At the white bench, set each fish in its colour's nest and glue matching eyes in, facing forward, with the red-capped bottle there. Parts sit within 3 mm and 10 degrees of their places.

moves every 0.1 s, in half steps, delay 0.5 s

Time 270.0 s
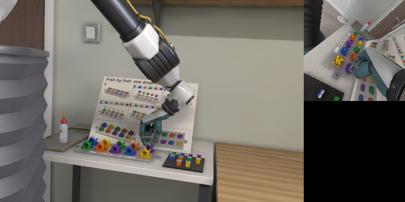C507 R502569502495600500402495518005t515533624i515561625m506544571r490540563l479540557e502492431

Rt500499500i499502500r500500502l500500502
Rm500500502
Rm500500502r500500502
Rl500500501
hold
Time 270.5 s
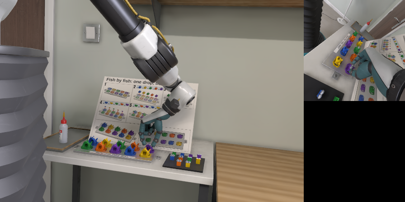C507 R502569502495600500402495518010t515529624i516564625m506544570r490540563l479540557e501492433

hold
R498490499
R496482500498502499500t500494500i500505500
R486470503496506500500t500488500i500511500
R472462505491514501500
R451464512487524501500
R432472517483534504500
R415482521482542507500
R406488523482548512500
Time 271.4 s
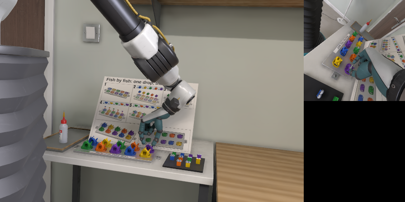C507 R502568502495600499402495518013t515527624i515567625m506544574r490540566l478539559e501492432

R402492521483550515500
R401494519483550519500
R400494516484550522500
R405494514485550524500
R408492513486550529500
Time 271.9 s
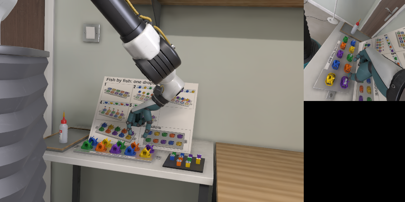C507 R491561504492599490407496537029t515517624i515577625m506544574r490540566l478539559e502494428

R413494511485548531500
R418494509484546532500
R419492507485546535500
R421492506484544537500
R427492504484542537500
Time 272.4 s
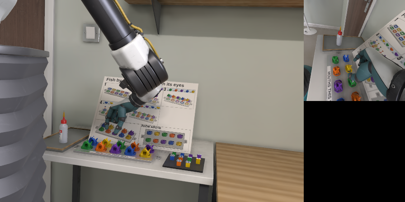C507 R463560510469593483436492576029t515516624i515577625m506544574r490540566l478539559e494502423

R434492502484538537500
R438492502485534535500
R454494502488526528500
R470494500492518518500
R485496500
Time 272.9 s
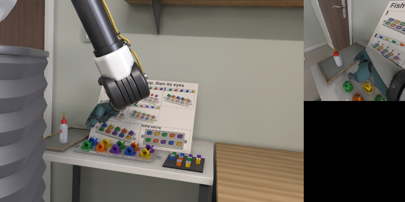C507 R441558513437577491475491596029t515516624i515577625m506544574r490540566l478539559e484510415

hold
R498498499500500500500
hold
hold
R494504499
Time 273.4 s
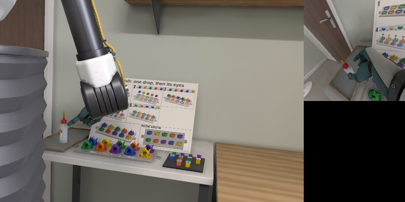C507 R427556514418557502502499600029t515516624i515577625m506544574r490540566l478539559e473515409

R487512499
R480522500
R476530501
R474534500
R474532500
R480524500
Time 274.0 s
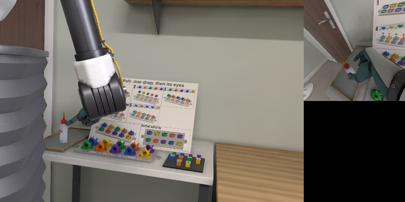C507 R426556514418557503503500600029t515516624i515577625m506544574r490540566l478539559e472516409

R487514499
R494506499
hold
hold
R498496499t500506500i500495500
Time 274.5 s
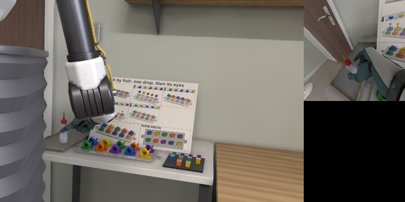C507 R421564514417556503503500600029t515516624i515577625m506544574r490540566l478539559e466517410

hold
Rt500506500i500495500
Rt500505500i500495500
Rt500504500i500495500
Rt500504500i500495500
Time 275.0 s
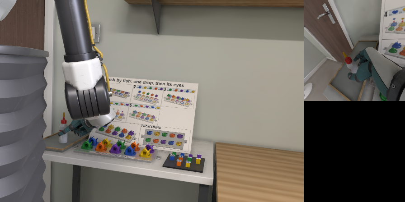C507 R419566514418556503503500600029t515516624i515577625m506544574r490540566l478539559e464517411

Rt500505500i500494500
Rt500505500i500494500
Rt500503499i500496499
Rt501507498i501493498m500500498r500500498l501500499
Rt501509497i501491497m500500497r500500497l501500497
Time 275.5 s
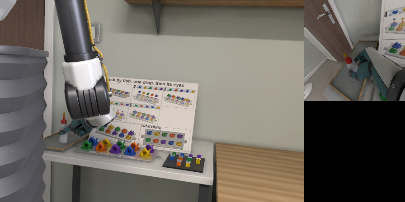C507 R419566514418556503503500600017t515525625i515569626m506544574r490540566l478539559e464517411

hold
Rt501511498i501490498m500500497r500500497
Rm500500497r500500497l501500498
Rt501510498m500500497l501501498
Rm500500497r500500497l500501498
R498492499m500500497l500500498
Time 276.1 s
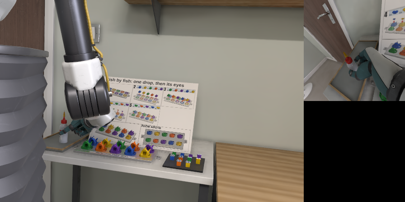C507 R419566514418557503503500600014t515526624i515566625m506544572r490540564l479539558e464517411

R500484500m500500497r500501497l500500498
R510470498503500493500
R526454496507500483500m500500497r500501498l500501498
R549448492513500469500
R571452491519502456500
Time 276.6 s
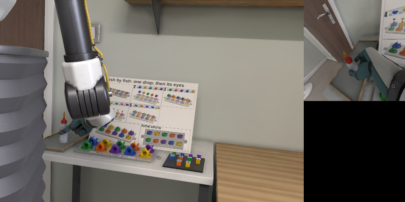C507 R419566514418556503503500600014t515527624i515566626m506544568r490540560l479540555e464517411

R582462491521500446500m500501499r499501499l500501499
R579474492521498441500
R571484496519496439500
R564492499516496437500
R558500501511496437500
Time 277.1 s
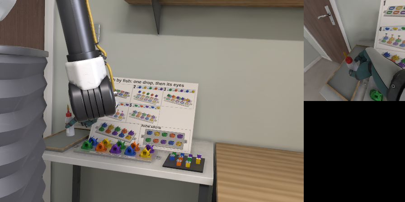C507 R427558513427568507503493600014t515527624i515567626m506544563r490541557l479541552e468517407

R554504501508496436500
R551506502504496434500
R546504504500498435500
R544506504494498437500
R540506502490500437500
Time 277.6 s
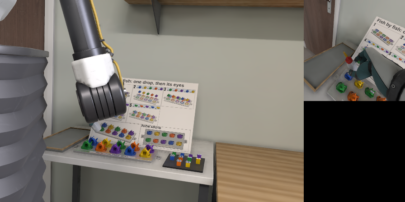C507 R448554512470593519493478597014t515527624i515567626m506545562r490542556l478542551e474516400

R538504503485502437500
R536504502480504439500
R535502500476506440500
R534502497473506441500
R532500496470508444500
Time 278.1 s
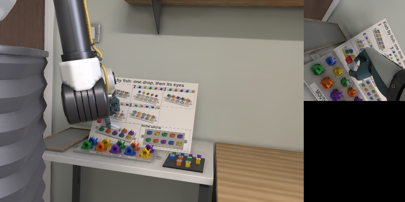C507 R463556513523595519479486597014t515527624i515567626m506545562r490542556l478542551e465518401

R533498494469510445500
R532494492467510445500
R529494488466512447500t500510498i502489497r500501499
R525492487464512448500
R524492484463512449500
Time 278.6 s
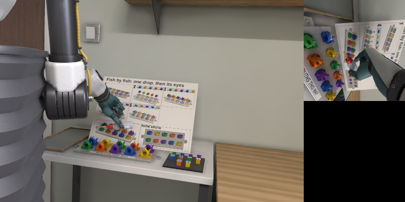C507 R474556512569573500483516597014t515527624i515567626m506545562r490542556l478542551e453519410

R523494482463512449500
R520496478463512449500
R511500479469508456500
R500506478473506467500
R493510482483504480500
